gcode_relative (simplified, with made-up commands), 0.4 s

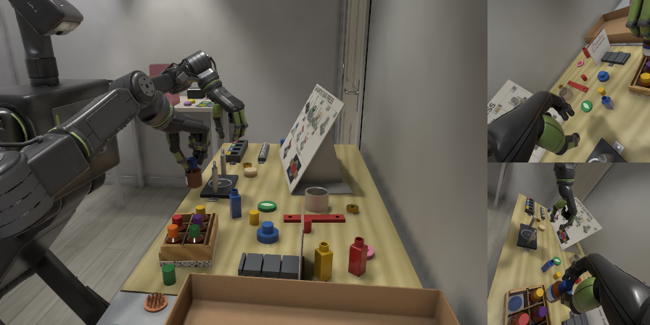R 376 8 1032, 9 15 -99, 44 88 17, 16, tips 15 31 124, 24 63 125, 7 61 125, -10 43 56, -22 42 51. L 379 270 1024, 0 1 -100, -97 24 0, 32, tips 15 -23 125, 24 -70 126, 6 -70 125, -10 -41 66, -21 -39 60. Base. Camera 711 -730 1306, -26 91 -33, 96 27 -3

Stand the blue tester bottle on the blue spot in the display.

T1 G91 G1 X-40.9 Y12.3 Z-59.2 A0.0 B0.1 C5.6 S1.4
T2 G91 G1 X0.0 Y0.0 Z0.0 A0.0 B0.0 C0.0 S31.8
